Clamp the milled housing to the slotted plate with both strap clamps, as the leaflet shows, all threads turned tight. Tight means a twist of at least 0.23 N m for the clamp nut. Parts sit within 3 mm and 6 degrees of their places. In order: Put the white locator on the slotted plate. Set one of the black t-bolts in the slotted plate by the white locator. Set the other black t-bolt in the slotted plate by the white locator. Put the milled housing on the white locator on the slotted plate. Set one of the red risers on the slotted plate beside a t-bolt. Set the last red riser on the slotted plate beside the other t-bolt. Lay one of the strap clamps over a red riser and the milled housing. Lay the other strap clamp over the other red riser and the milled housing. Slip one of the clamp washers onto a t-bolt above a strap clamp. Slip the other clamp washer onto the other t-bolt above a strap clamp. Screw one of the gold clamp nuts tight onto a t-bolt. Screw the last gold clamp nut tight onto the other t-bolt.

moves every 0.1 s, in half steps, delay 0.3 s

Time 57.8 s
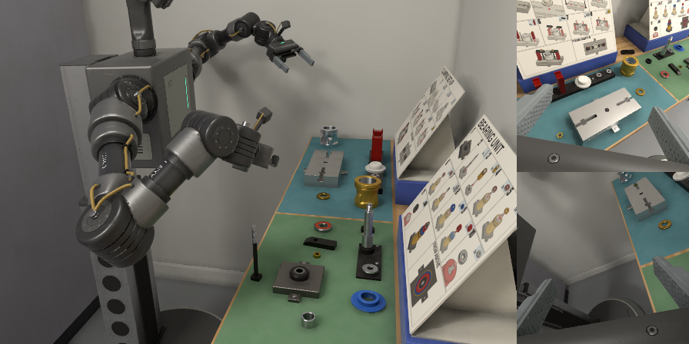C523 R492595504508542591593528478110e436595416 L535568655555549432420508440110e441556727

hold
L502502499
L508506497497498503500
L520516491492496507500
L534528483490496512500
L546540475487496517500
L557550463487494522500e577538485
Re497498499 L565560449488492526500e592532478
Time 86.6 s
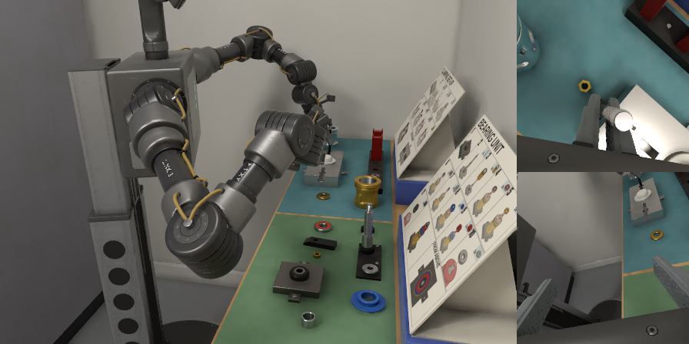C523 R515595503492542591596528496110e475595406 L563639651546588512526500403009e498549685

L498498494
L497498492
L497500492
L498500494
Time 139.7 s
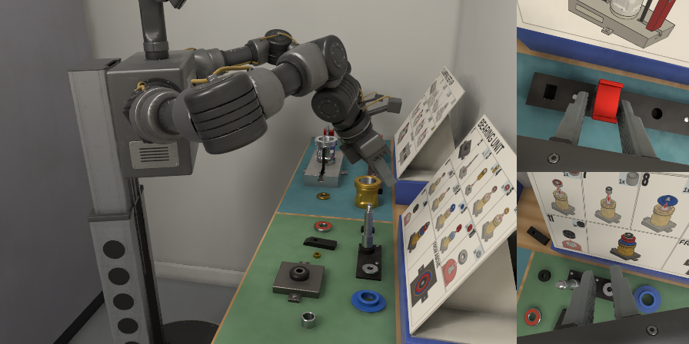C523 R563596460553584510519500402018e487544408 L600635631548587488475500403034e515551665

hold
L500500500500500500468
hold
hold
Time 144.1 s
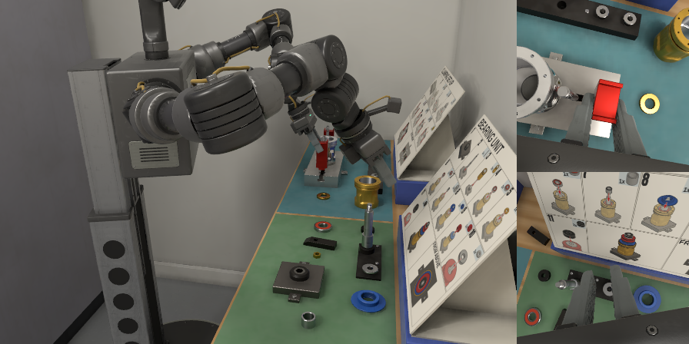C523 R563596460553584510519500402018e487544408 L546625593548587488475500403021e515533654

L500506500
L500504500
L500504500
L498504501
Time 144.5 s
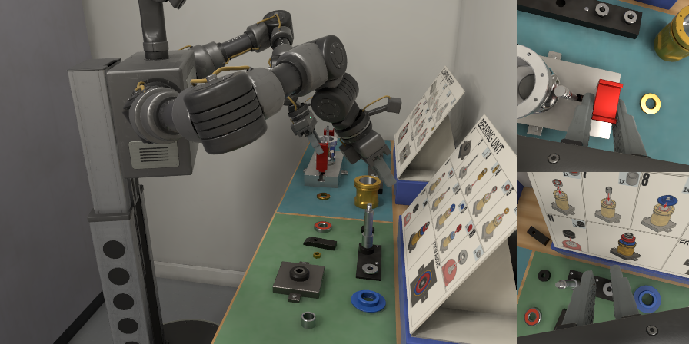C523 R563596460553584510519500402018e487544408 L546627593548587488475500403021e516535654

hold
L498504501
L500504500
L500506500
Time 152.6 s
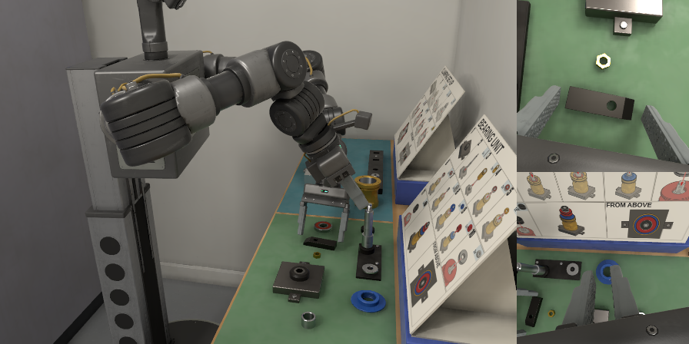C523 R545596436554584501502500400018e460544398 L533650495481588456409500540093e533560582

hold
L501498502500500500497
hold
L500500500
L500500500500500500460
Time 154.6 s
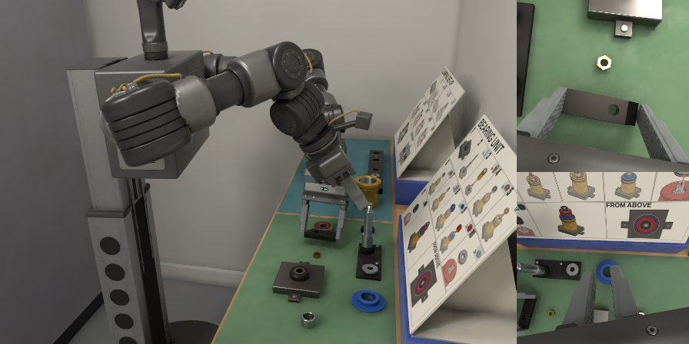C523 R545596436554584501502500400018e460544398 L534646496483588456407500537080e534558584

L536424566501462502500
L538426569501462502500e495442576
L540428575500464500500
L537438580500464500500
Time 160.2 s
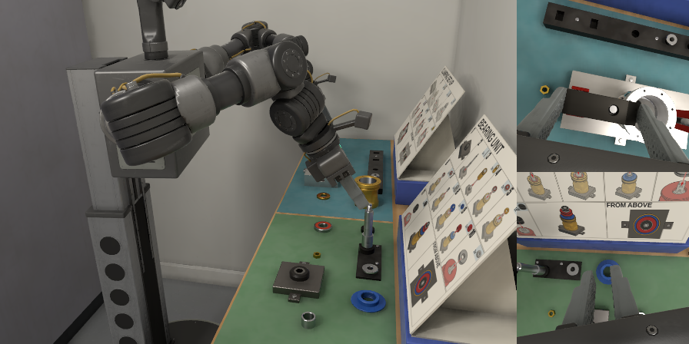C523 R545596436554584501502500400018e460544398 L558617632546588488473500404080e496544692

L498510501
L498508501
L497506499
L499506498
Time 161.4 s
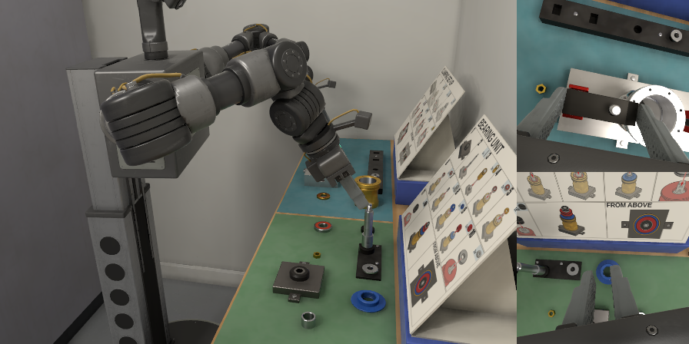C523 R545596436554584501502500400018e460544398 L558622632546588487473500404080e496546692

L491468503
L489454504
L489452504e486476503
L492464503e488478502
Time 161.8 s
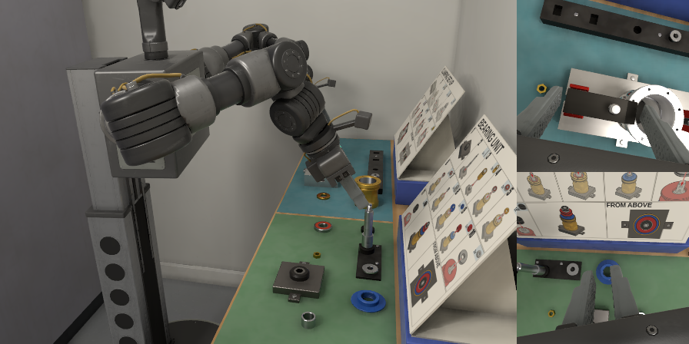C523 R545596436554584501502500400018e460544398 L558620632546588487474500404090e496546692

L496484501
hold
hold
hold
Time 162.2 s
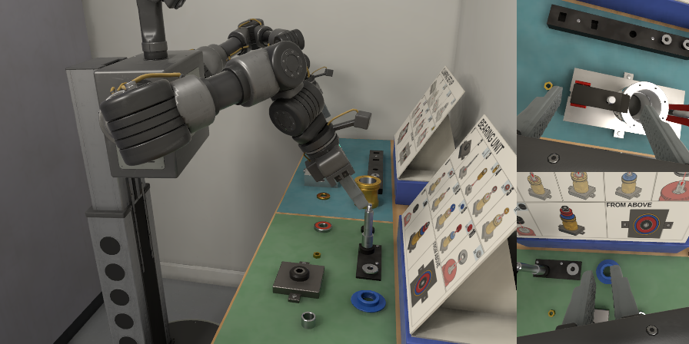C523 R544596436555584501502500400018e460544398 L555612633546588487473500404090e493542693

L514504474499506498507
L527510446499510498510
L540516422500512500500
L543518408500510500500
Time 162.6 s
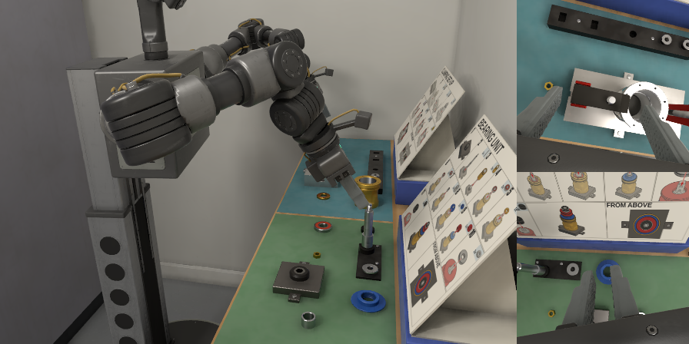C523 R545596436555584501502500400018e460544398 L556612633546588487473500404090e493542693

L544520403499510498500
L541520402499508498500e573488419
L541518400499506498500
L539516401499506498500
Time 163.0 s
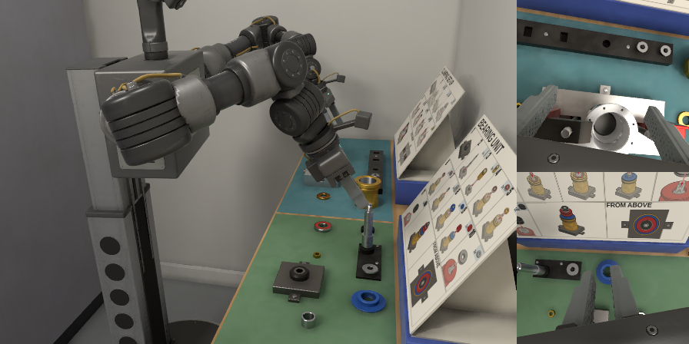C523 R545596436554584501501500400018e460544398 L564615616545588483465500406100e506539683

L536518400499508498500
L531516397499508498500
L525514398499506498500e545504407
L518512396497506499500e538500405
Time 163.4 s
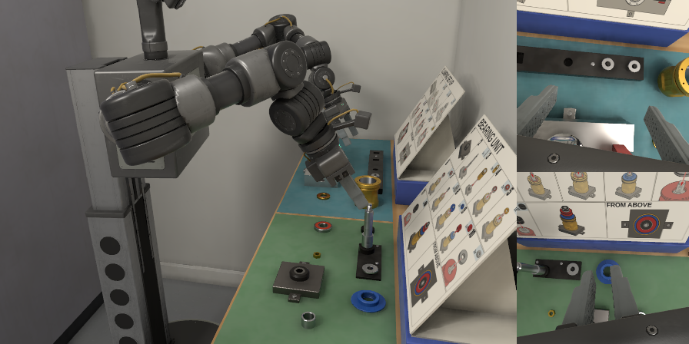C523 R545596436555584501502500400018e460543398 L573619595545587481461500408100e521538665

L507510395497508499500e533504408
L498508394499508498500
L489506393499508498500
L483504393499508498500
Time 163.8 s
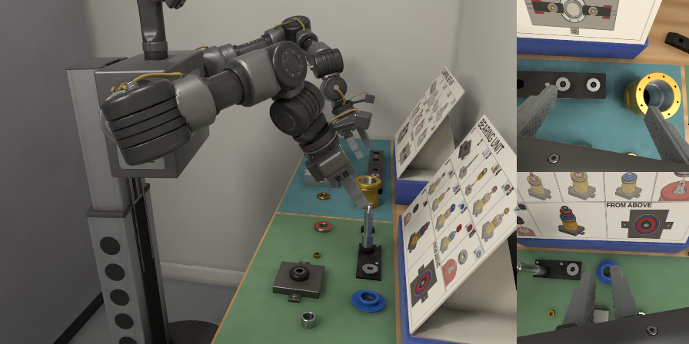C523 R545596436555584501502500400018e460543398 L578623573544587478456500410100e531539645

L482504392499508498500
L487508394500508500500
L506514398500510500500e503514408
L528522407499510498500e499522415
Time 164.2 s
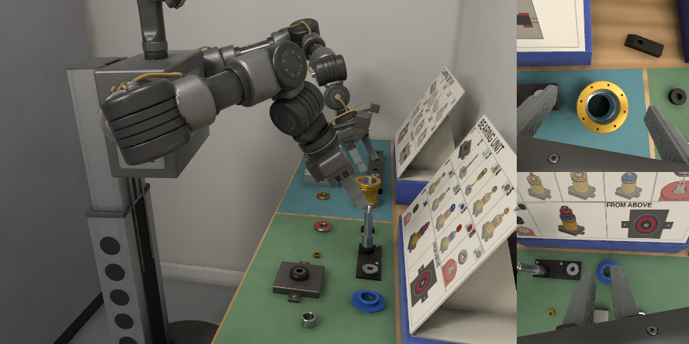C523 R545596436554584501502500400018e460543398 L576624550543587475451500413100e536540626

L553530424497508499500
L575538443497508499500
L581542460499508498500
L574544469499506498500
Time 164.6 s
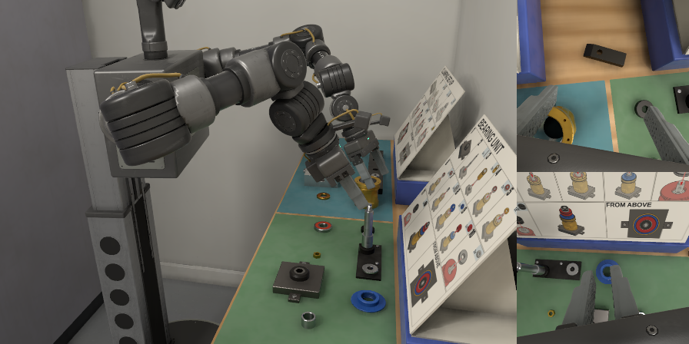C523 R544596436555584501502500400018e460543398 L579628529542587473445500416100e537544606

L550542480
L528536488
L514524497
L507512502
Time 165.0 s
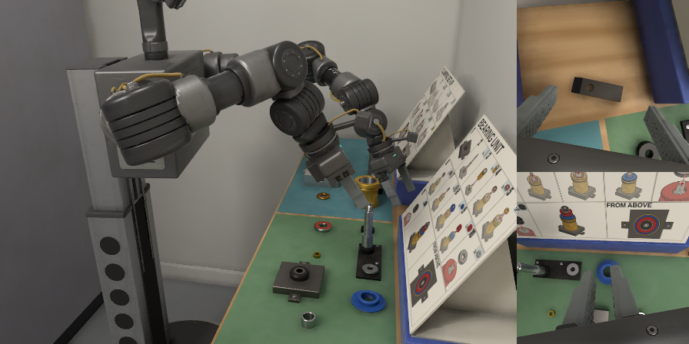C523 R545596436554584501502500400018e460544398 L594637520540587470441500419100e536554592

L503504501
hold
hold
hold
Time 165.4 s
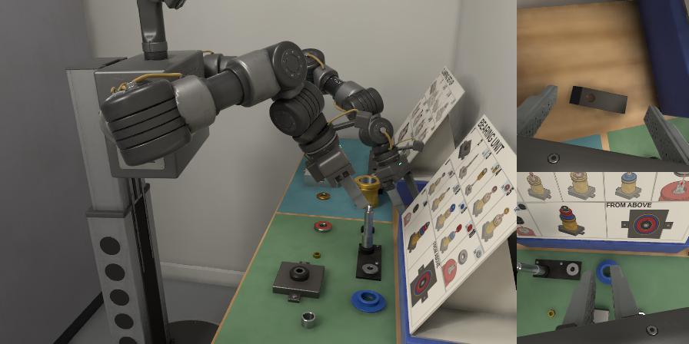C523 R545596436555584501502500400018e460544398 L597641519541586470441500419100e535560588

hold
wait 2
L504518501
L509538501500500500497
L508544499
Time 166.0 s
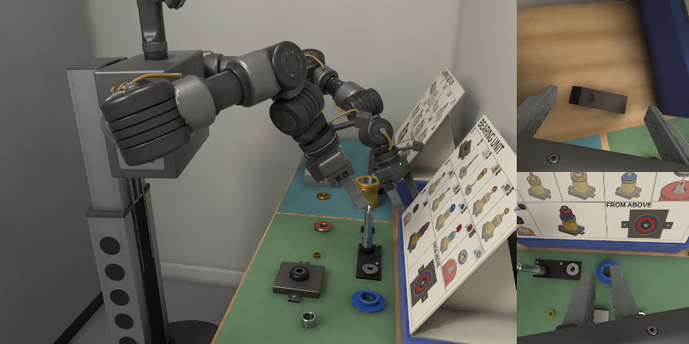C523 R545596436554584501502500400018e460544398 L597641519541586470441500419100e535560588

L508534497
L505530496500500500497
L506526498
L504518499
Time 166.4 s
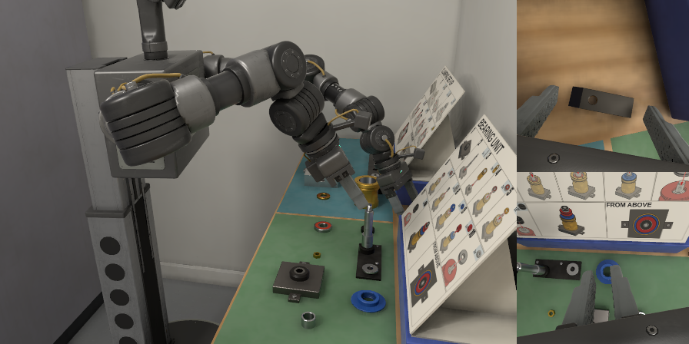C523 R545596436554584501502500400018e460544398 L598647519541586470441500419097e535565586

L502506499
hold
L500500500500500500497
hold
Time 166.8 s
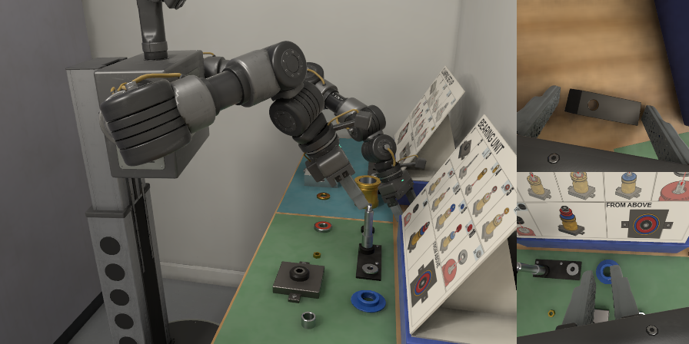C523 R545596436555584501502500400018e460544398 L599653519541586470441500419094e534569584

hold
hold
L498498501500500500460
L498498501500500500460
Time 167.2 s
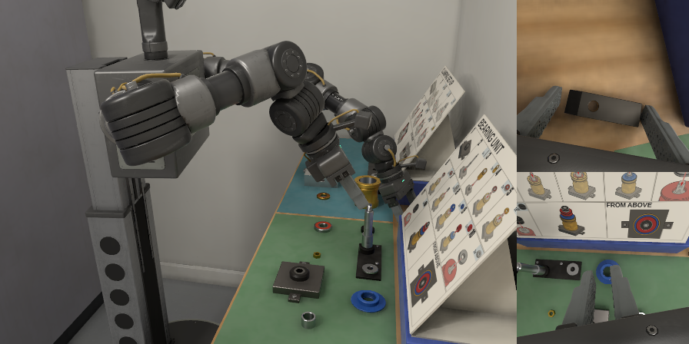C523 R545596436555584501502500400018e460544398 L599653518541586470441500419091e534570583

L501498502499500498460
L500498500499500498490
L500500500500498500490
L500500500500498500490
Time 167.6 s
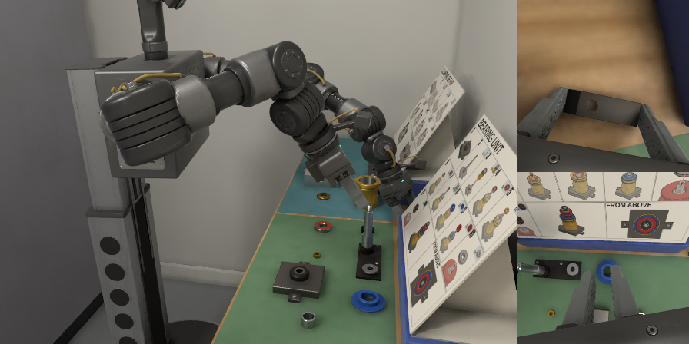C523 R545596436554584501502500400018e460544398 L599653518541586470441500419080e534569583

L500500500500500500500
hold
hold
hold
hold
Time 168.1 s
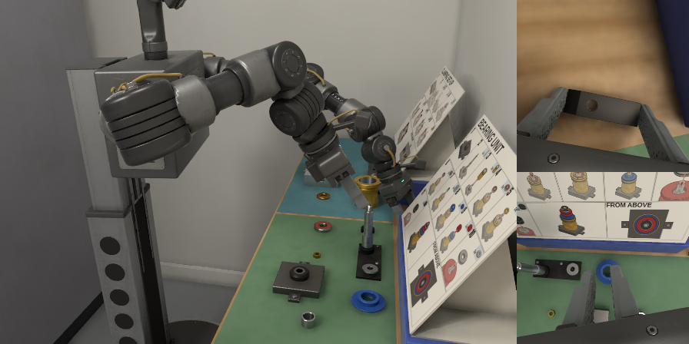C523 R545596436555584501502500400018e460544398 L599653518541586470442500419080e534570584

L498480501
L497460503
L484436514500498500500
L465426527500496500500
L454418538500494500500e513422565
L449420546500494500500e507422568
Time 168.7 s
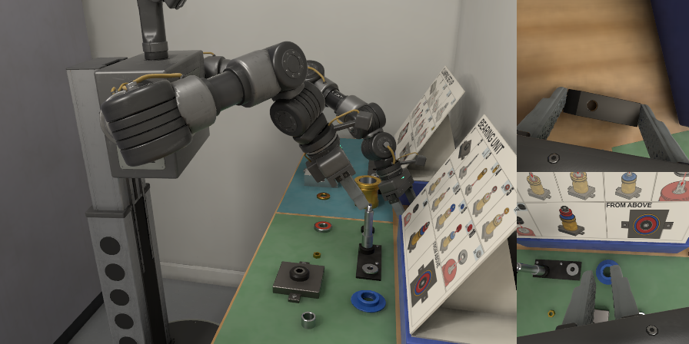C523 R545596436554584501502500400018e460544398 L599649519541586470442500419080e534567585

L449428559500494500500
L451440571501492502500
L458458585501492502500
L461472593501492502500
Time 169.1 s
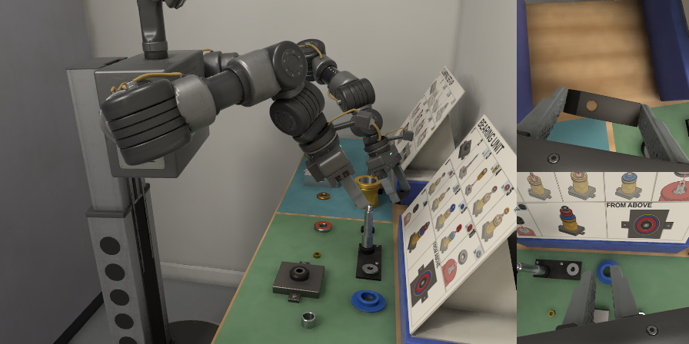C523 R545596436554584501502500400018e460543398 L591633526543586472445501417080e537552598

L460468595500492500500
L457456588500492500500
L454446578501494502500e478450574
L450442575501494502500e472446570
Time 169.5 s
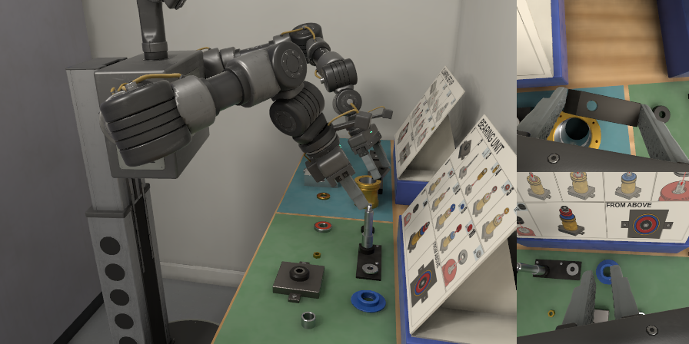C523 R545596436554584501502500400018e460544398 L581624542544586475449500414080e537542616

L450442573501492502500e469448567
L452446568500490500500
L461454558500492500500
L472468542501494502500
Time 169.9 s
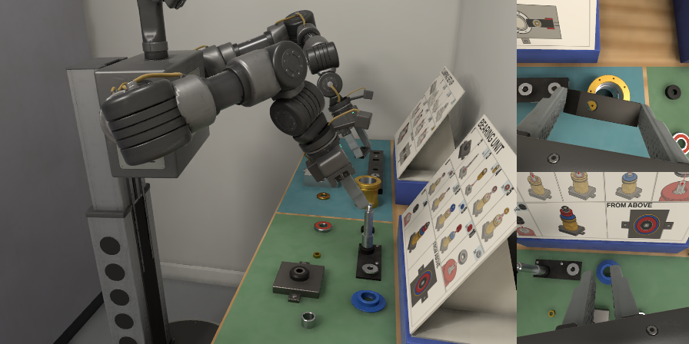C523 R545596436554584501502500400018e460543398 L572614560545586477454500411080e532533633

L485482522501496502500
hold
hold
hold
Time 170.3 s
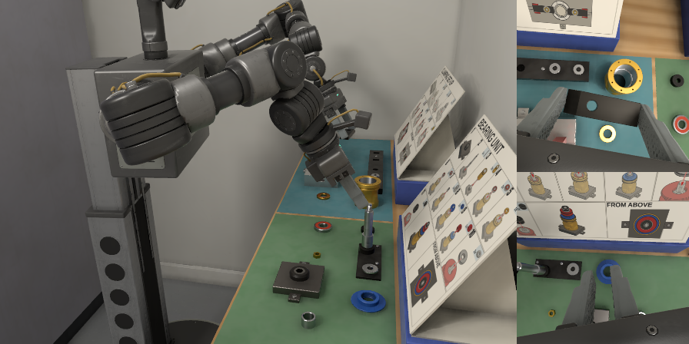C523 R545596436555584501502500400018e460543398 L563604571546586479459500409080e526525643

hold
B500500505
B500500520
R501500502 B500500538
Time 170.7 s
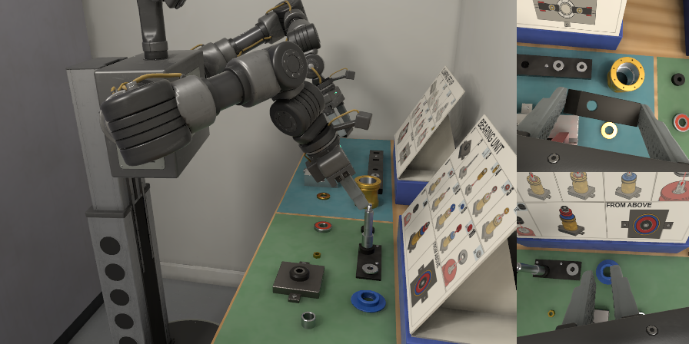C523 R545596436554584501502500400018e460543398 L563604572546586479459500409080e526525644

L500500506 B500500549
R503498508 B500500550
B500500541
B500500522
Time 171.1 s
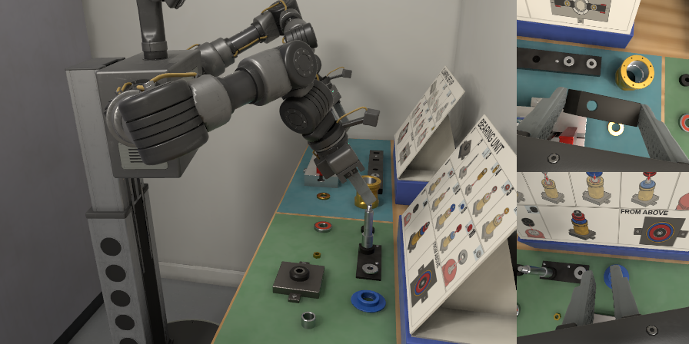C523 R551596443554584504507500400018e469543401 L561603580547586483465500406080e520525650

L497496492
R497502491 L499496490
hold
hold
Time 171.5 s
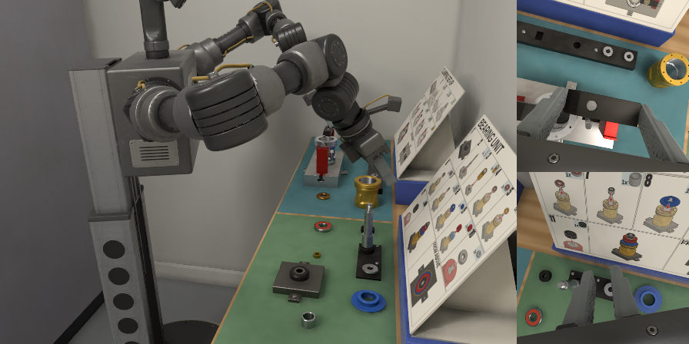C523 R564596462553584510519500402018e487543408 L557604599549586487476499403080e508525662

hold
R499498503
hold
hold
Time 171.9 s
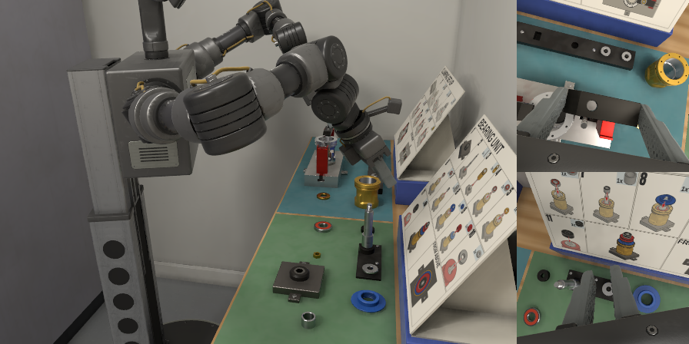C523 R563596460553584510519500402018e486543408 L557604597549586488476500403080e508525661

hold
hold
L496516501
L493530498
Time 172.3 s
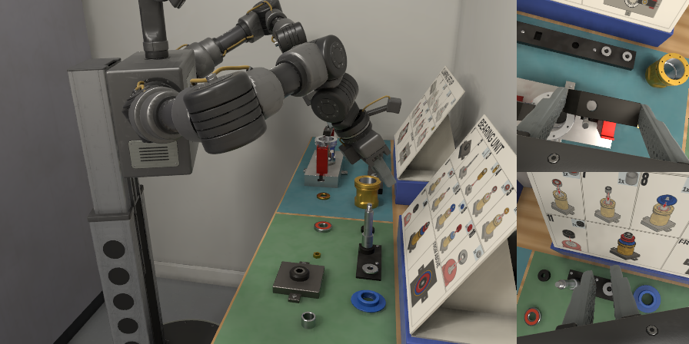C523 R563596460553584510519500402018e486543408 L557604597549586488476500403080e508525661

L493534498
L497526499
L498516501
L498508501
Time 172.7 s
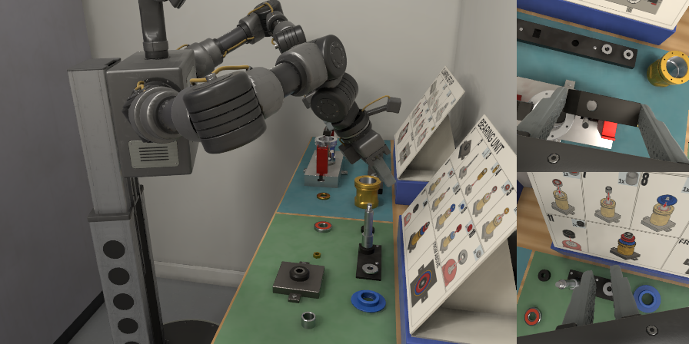C523 R563596460554584510519500402018e486543408 L556607597549586488476500403080e509527661

hold
hold
hold
L485500505
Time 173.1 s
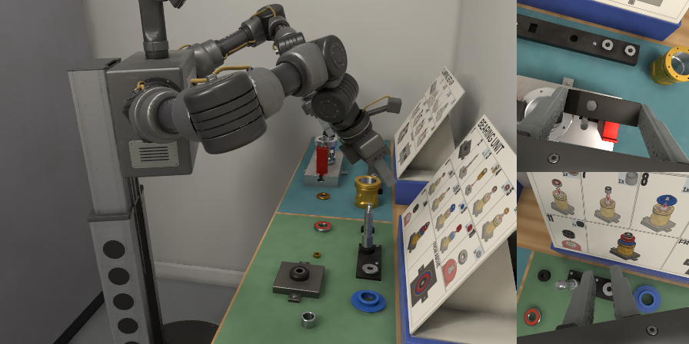C523 R563596460553584510519500402018e486543408 L556611597549586488476500403080e511530661

L470502511500498500500
L467506514
L474506511
L485506505
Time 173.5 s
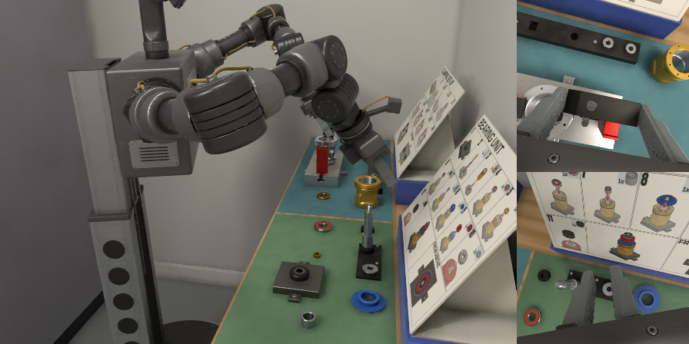C523 R563596460553584510519500402018e486543408 L554611597549586488476500403080e510530661

hold
hold
hold
hold
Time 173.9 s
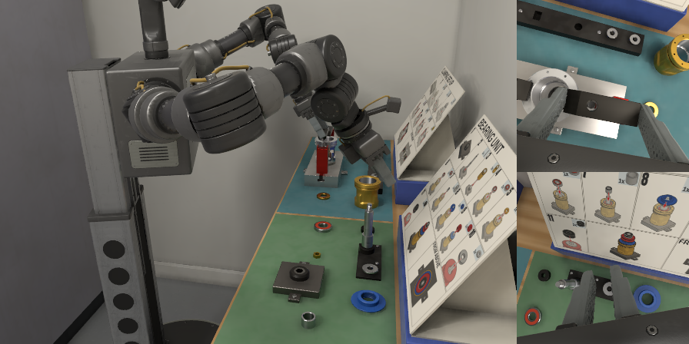C523 R563596460554584510519500402018e486543408 L549613599549586488477500403080e509530663

L501498502499498498500
L501500502
L500502500
L500504500
L500504500
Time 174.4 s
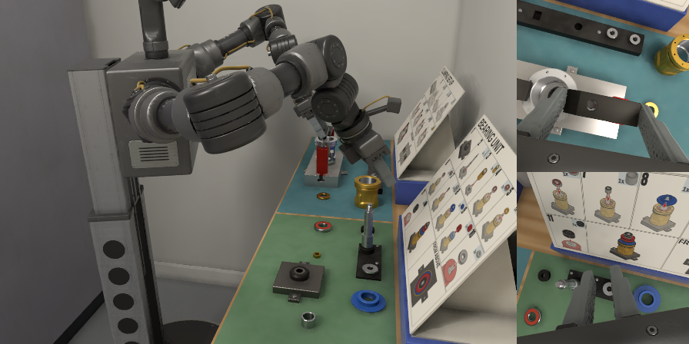C523 R563596460554584510519500402018e486543408 L550613599550586488477500403080e509530663

L498504501
L498502501
L498502501
L500504500
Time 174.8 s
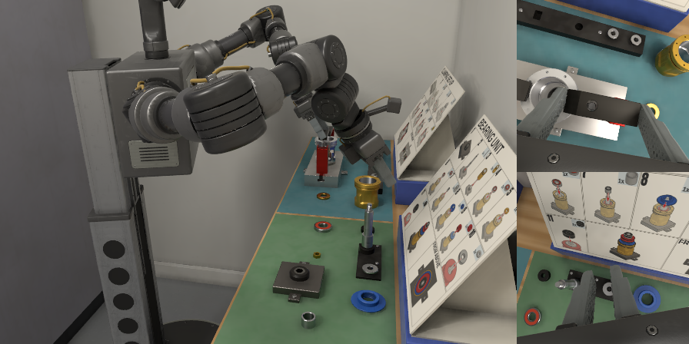C523 R563596460553584510519500402018e486543408 L550614599550586489478500403080e510531663

L500508500
L500508500
L500508500
L498508501
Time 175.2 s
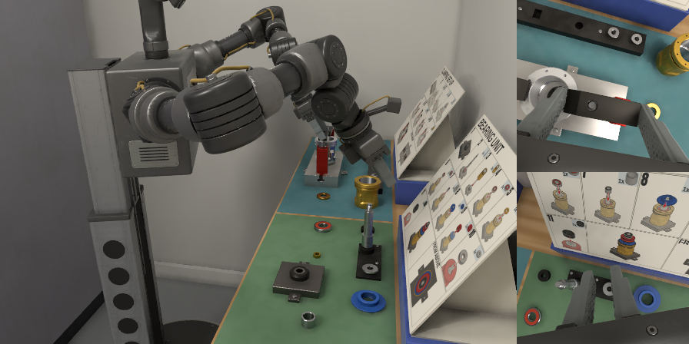C523 R563596460554584510519500402018e486543408 L550615599550586489478500403080e510531663

L498508501
L500508500
L500508500
L500508500
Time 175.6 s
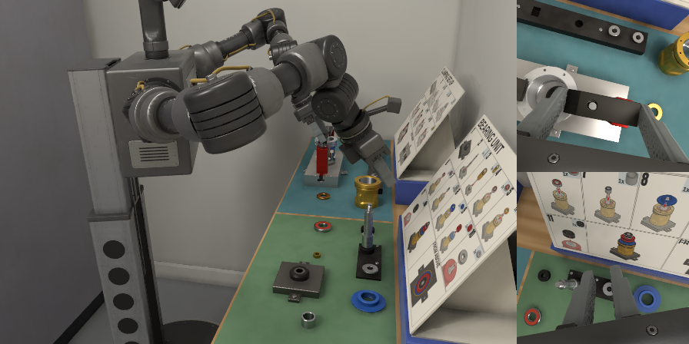C523 R563596460553584510519500402018e486543408 L550617599550586489478500403080e511533663

L497508499
L497508499
L498508501e501500497
L500508500
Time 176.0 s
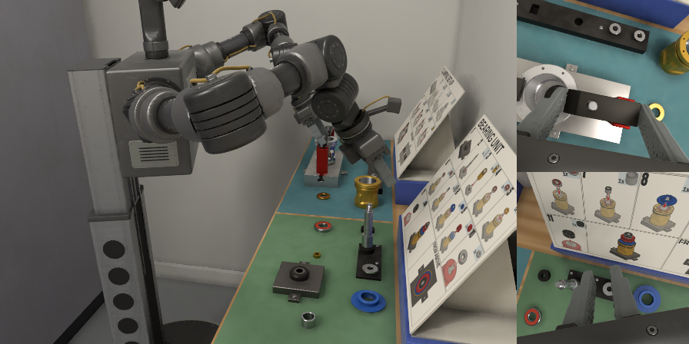C523 R563596460553584510519500402018e486543408 L550619599550586489478500403080e511535663

L500504500
hold
hold
L500500500500500500510
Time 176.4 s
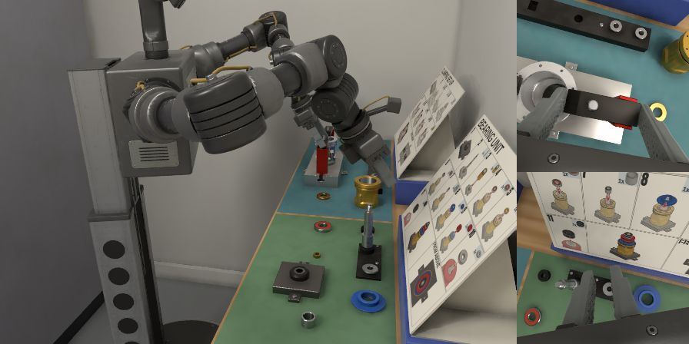C523 R563596460554584510519500402018e486543408 L550621599550586488478500403080e512535662

hold
hold
hold
L498496501
L494478502
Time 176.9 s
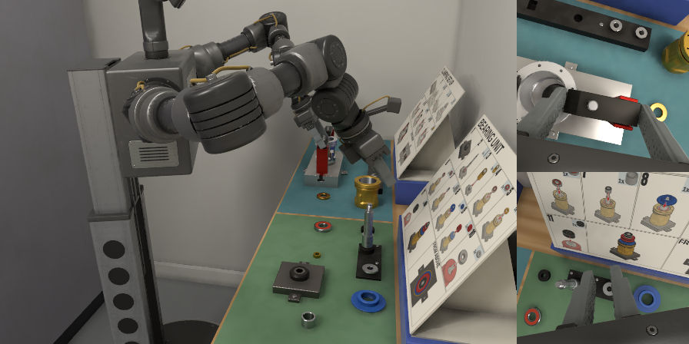C523 R563596460554584510519500402018e486543408 L550621599550586488478500403089e512536662

L489458504
L486452503
L488460502
L494476502
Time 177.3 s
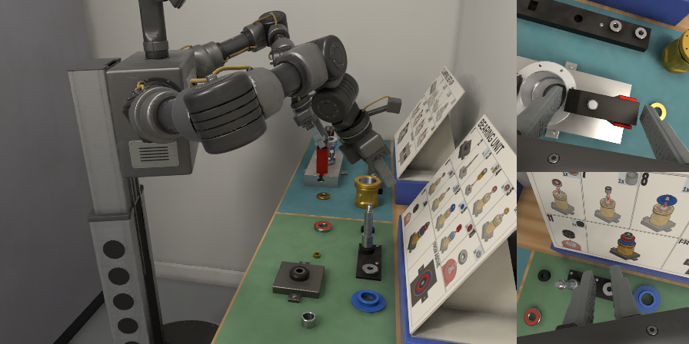C523 R563596460553584510519500402018e486543408 L549620599550586488478500403090e512534663

hold
hold
hold
hold
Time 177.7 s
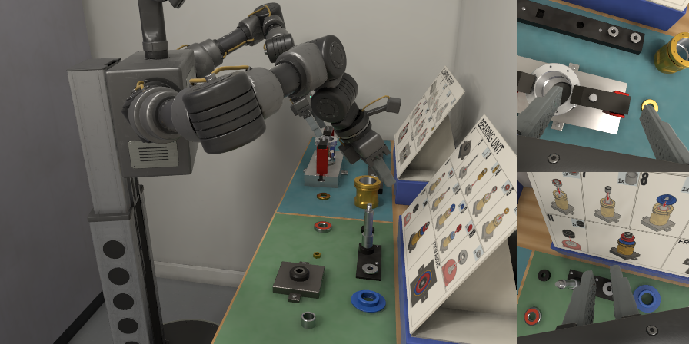C523 R563596460554584510519500402018e486543408 L547611600550586488478500403090e508528664

L523510492500500500478
L550522484500502500460
L574534480500502500460e525532476
L586534478500502500471
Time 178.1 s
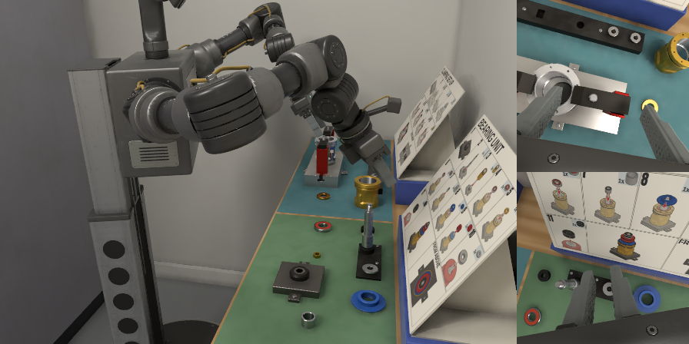C523 R563596460553584510519500402018e486543408 L547611600550586488478500403090e508528664

L593526475500502500500
L595520474
L591530474500502500500
L583546477
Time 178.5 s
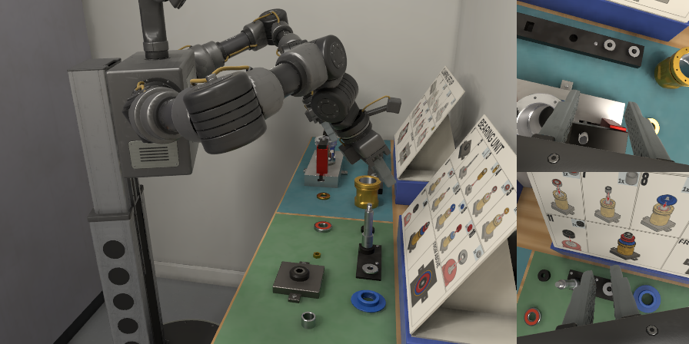C523 R563596460554584510519500402018e486544408 L561617596549586488477500403045e513534659

L572560481500502500500
L559564485
L537552491
L520540495
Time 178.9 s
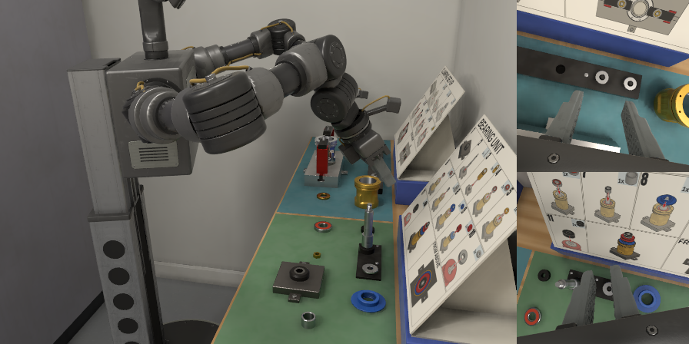C523 R563596460554584510519500402018e486544408 L580624591548587488475500403045e520543650

L508524497
L504512499e504504492
hold
L500500500
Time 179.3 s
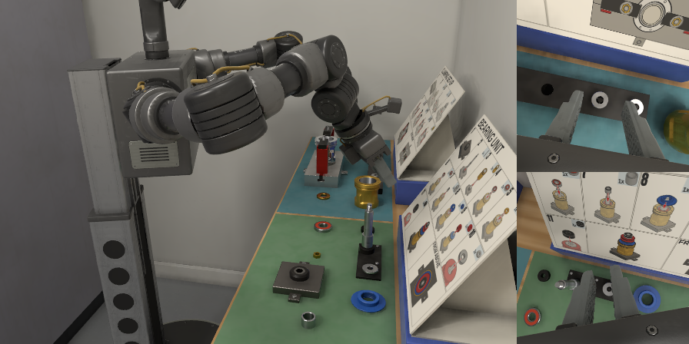C523 R563596460553584510519500402018e486544408 L589635589548587487475500403045e523552645

hold
hold
hold
L504516501
